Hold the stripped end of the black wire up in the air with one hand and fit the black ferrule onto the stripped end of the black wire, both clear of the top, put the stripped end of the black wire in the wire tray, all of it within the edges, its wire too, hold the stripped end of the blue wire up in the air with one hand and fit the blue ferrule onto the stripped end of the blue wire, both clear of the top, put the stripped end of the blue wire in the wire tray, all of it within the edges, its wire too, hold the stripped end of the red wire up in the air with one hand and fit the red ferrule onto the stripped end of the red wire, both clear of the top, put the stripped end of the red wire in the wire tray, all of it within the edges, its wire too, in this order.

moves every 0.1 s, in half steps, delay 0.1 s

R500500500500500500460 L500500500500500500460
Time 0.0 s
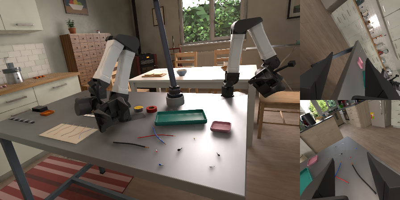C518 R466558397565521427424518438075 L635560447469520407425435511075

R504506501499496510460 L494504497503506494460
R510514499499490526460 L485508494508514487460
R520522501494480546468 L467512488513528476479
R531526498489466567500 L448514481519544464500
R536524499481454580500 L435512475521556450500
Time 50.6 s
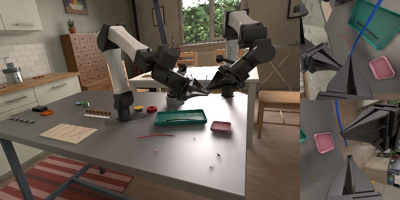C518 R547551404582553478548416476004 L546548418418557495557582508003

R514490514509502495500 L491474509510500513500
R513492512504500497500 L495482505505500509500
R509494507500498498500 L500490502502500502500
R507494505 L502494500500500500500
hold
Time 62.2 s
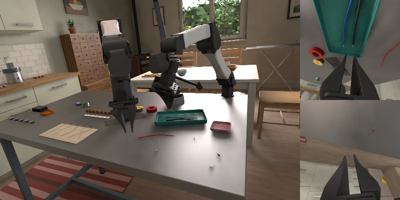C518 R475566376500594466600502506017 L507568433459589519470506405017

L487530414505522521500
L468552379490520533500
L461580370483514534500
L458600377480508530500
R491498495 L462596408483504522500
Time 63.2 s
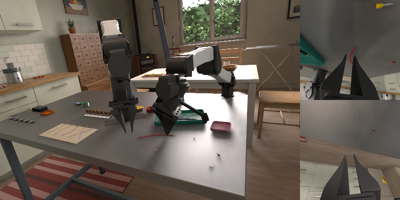C518 R475566376500594466600502506017 L501582403445582517461493408017

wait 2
L492468499497502508500
L484428498490502513500
L480416497488502515500
L478414497
L486426500492502513500
L493442507497502508500
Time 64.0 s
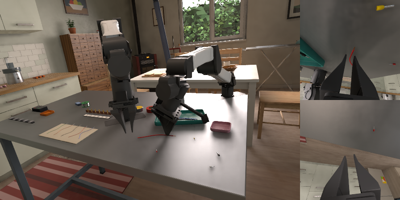C518 R475566376500594466600502506017 L501581404445582516461492408017

L500458512
hold
hold
L499502508502504502500
L499536508506508499500
L497544508
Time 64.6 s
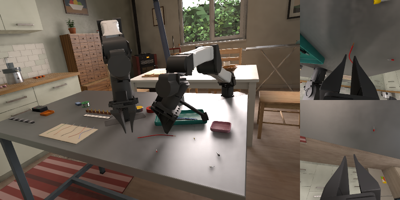C518 R475566376500594466600502506017 L500580404444581516461491408017

L497546508
L501548506507504495500
L503542504507502495500
L505538505507500495500
L503534504
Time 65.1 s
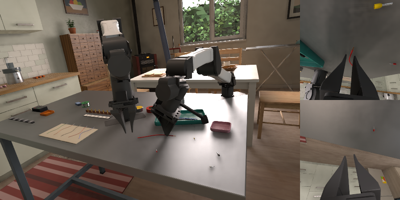C518 R475566376500594466600502506017 L500584404445582518459493409017

hold
hold
L503532504505500495496
hold
L503532504507500495497
hold
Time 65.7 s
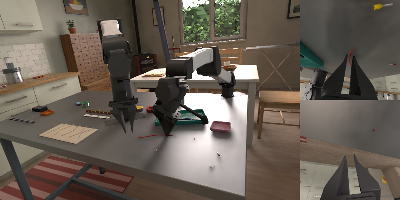C518 R475566376500594466600502506017 L500584404445582518459492409009

L505532505507500495497
hold
L505530507507500495497
hold
L505532509
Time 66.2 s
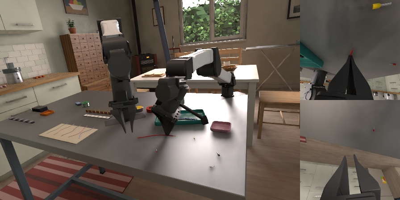C518 R475566376500594466600502506017 L500584403445582518459492409002

L505532507507500495506
hold
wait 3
R495496495500500502500 L517522521512500487500
R499494496498500500500 L530504534517496482500
R501494496 L544456544521488481500
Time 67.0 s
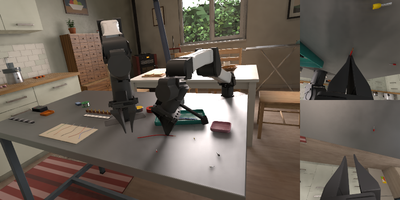C518 R475566376500594466600502506017 L500584404445582518459493409002

L556406548523474479500
L555388542527450479500
L542382530529428482500
L530400516532410488500
L515404496527398498500
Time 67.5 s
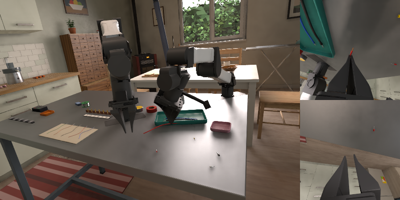C518 R475566376500594466600502506017 L506574409449584520476509403002

L503402480523394507500
L489404458516392516500
R499496496500504502500 L475410444511392526500
R503496494500506502500 L474422442512394530500
R517496482496512499500 L473426446516398534500
